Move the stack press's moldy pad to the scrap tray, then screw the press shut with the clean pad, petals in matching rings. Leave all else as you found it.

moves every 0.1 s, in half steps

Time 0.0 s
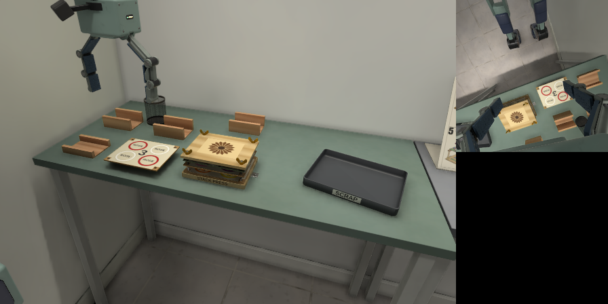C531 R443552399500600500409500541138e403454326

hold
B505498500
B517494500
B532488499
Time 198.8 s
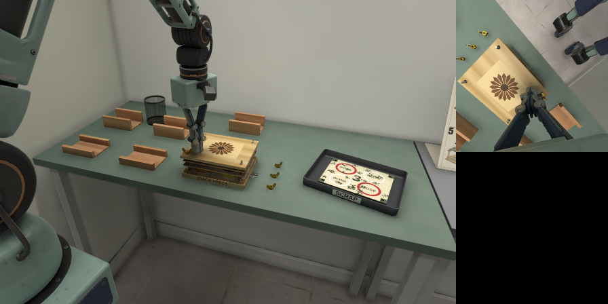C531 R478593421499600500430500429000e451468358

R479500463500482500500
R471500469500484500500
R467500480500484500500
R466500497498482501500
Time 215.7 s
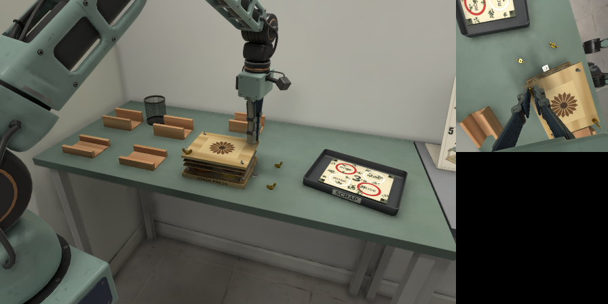C531 R515594438499600500446500416011e472489370

R503502501500604500500
R502502499500564500500
R502502499500524500500
hold
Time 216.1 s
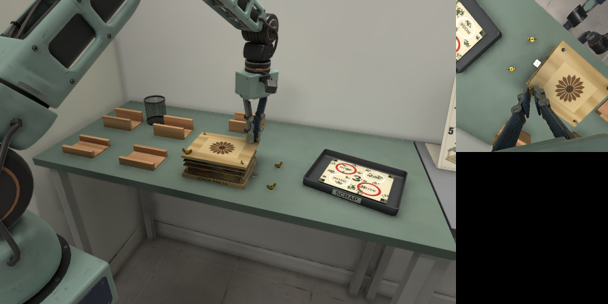C531 R515594438499600500417499444011e469489372

hold
R502502499500498500510
R502502499500498500507
hold
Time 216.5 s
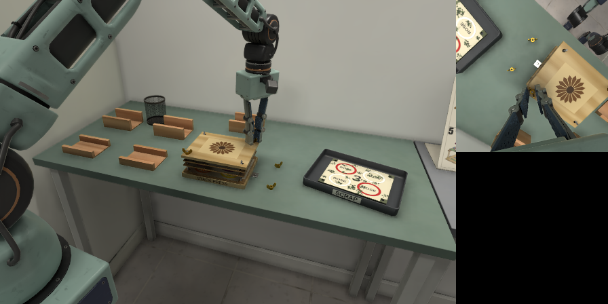C531 R516594437499600500418499443018e469489372

hold
hold
R507498490
R514498478
R520498471
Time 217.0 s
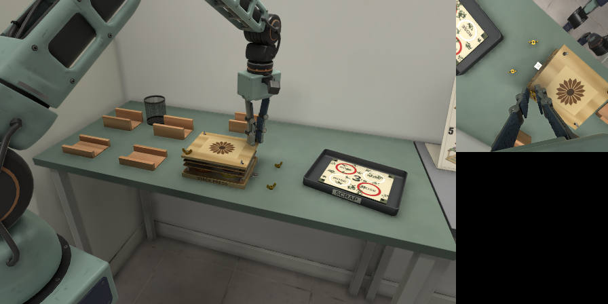C531 R517594436499600500418499443018e470488371

R517498475
R511498484
hold
hold
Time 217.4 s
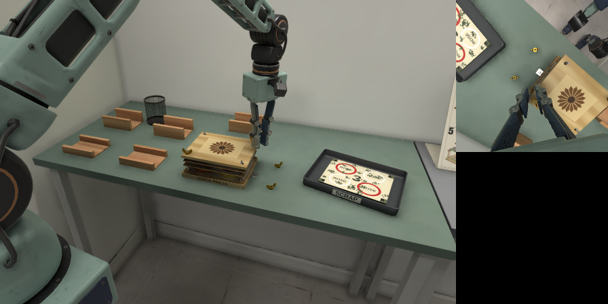C531 R520594432499600501418499443018e471487369

R500500500499500498482
hold
hold
hold
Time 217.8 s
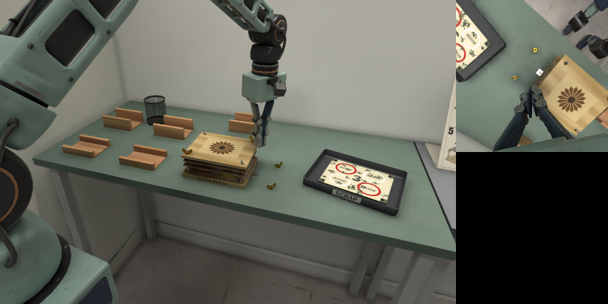C531 R520594432500600500418500443000e470486369

R497500499
R483496490
R468494486
R456494509500504500500
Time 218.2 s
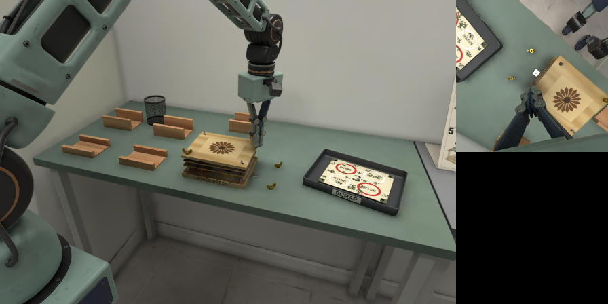C531 R516593430500600500418500443000e468483368

R456498539501506502500
R471502554500506500500
R494502551500506500500
R518502540500506500500
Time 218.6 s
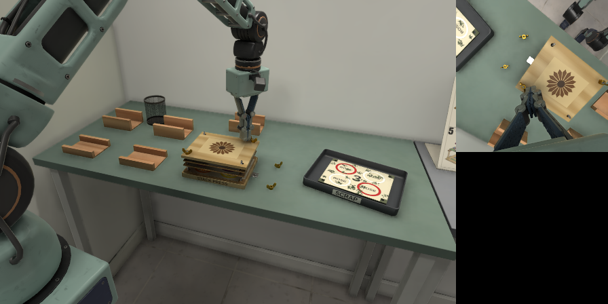C531 R510593439500600500415500447000e465487373

R537500530500506500500
R544500516500506500500
R539502500501506502500
R533500477502506499500
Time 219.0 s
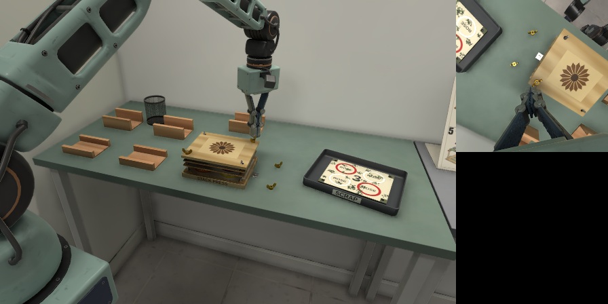C531 R518593443499600500413499451000e470494376

R526500460502506499500
R516498456500506500500
R498500461500506500500
R476500469500506500500
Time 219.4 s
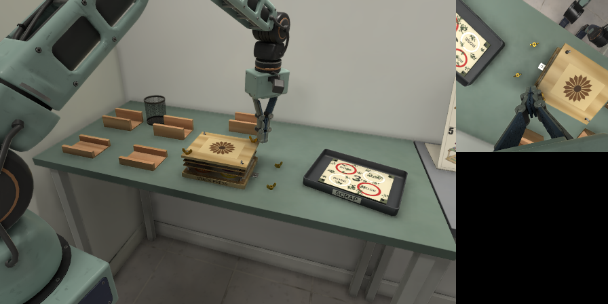C531 R522593436499600501411500454000e471489371

R458500475500506500500
R456500489498506501500
R461498506498506501500
R468500527498506501500
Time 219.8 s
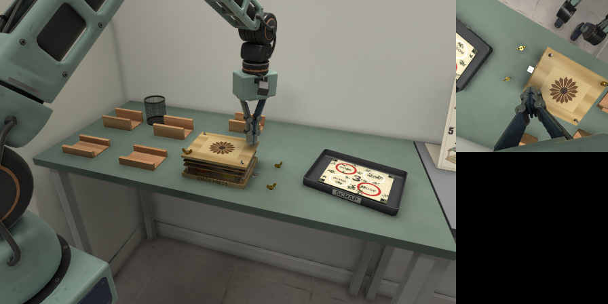C531 R513593432499600500409500459000e466484369

R477500541500506500500
R488502547500506500500
R506502539500506500500
R528500529500506500500
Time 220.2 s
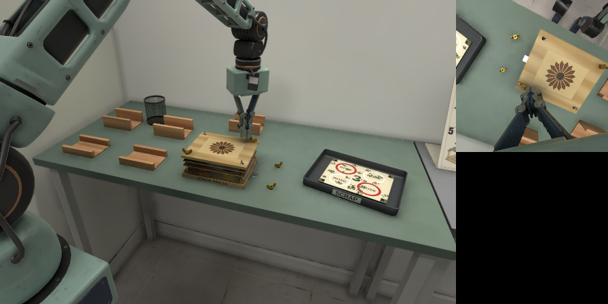C531 R510593441500600500407499463000e465488374

R544500520500508500500
R546500506502506499500
R538502492503506501500
R528500470502506499500
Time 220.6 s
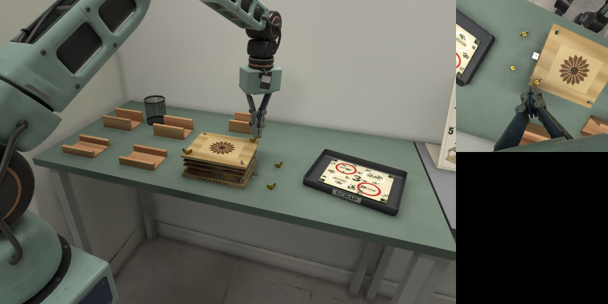C531 R519593443499600500405499468000e470494376

R518500457500506500500e497478484
R506498454500506500500
R491500465500506500500
R471500474497506499500
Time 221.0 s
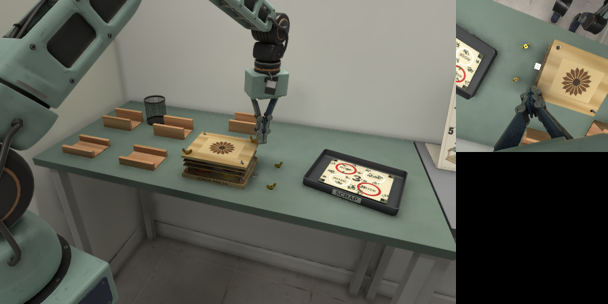C531 R521593434499600501404499473000e469488372

R454500485500506500500
R453500497500506500500
R462500512498506501500
R475500533498506501500
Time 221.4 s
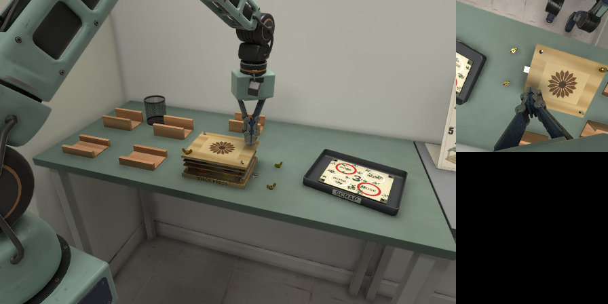C531 R512593433500600500403500477000e463484371

R485500546500506500500
R498500545500506500500
R513502536500506500500
R534502522500506500500
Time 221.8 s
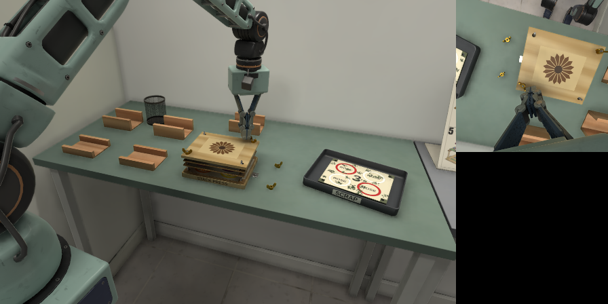C531 R511593442500600500402500482000e464489376

R547500512500506500500
R548500499502506499500
R535502485503506501500
R522500466502506499500
